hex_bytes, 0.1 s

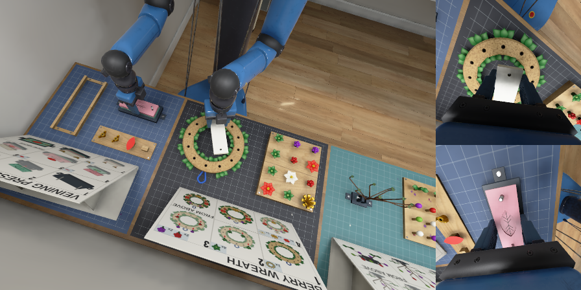R -242 717 410, 0 100 0, 31 0 95, 50. L 57 660 321, 0 100 0, 99 0 12, 50. Base. Camera 758, 8 94 33, 100 -9 0

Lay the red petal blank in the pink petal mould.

8008008008008008004F880080080080080080093E800800800
